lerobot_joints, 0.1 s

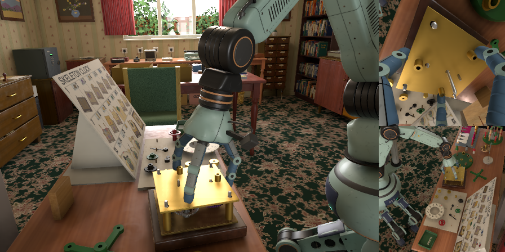R joints -49 16 104 -18 42 28, 341 375 85, 17 11 -98, 83 51 21, 115, tips 0 -63 148, 58 32 147, -59 32 147. Torso joints 143. Base. Camera 200 816 360, 32 -89 -33, -94 -33 -2
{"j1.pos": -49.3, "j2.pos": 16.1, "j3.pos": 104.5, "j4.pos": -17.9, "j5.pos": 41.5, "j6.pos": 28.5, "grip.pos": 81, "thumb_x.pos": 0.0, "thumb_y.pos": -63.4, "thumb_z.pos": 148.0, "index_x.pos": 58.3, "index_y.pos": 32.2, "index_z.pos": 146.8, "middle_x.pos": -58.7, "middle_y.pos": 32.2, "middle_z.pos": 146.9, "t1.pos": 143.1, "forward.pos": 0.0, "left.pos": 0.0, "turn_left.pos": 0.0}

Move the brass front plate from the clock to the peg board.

{"j1.pos": -49.5, "j2.pos": 15.1, "j3.pos": 104.3, "j4.pos": -17.6, "j5.pos": 42.6, "j6.pos": 28.3, "grip.pos": 71, "thumb_x.pos": 0.0, "thumb_y.pos": -48.8, "thumb_z.pos": 148.4, "index_x.pos": 29.9, "index_y.pos": 17.5, "index_z.pos": 145.8, "middle_x.pos": -30.0, "middle_y.pos": 17.3, "middle_z.pos": 145.8, "t1.pos": 143.1, "forward.pos": 0.0, "left.pos": 0.0, "turn_left.pos": 0.0}
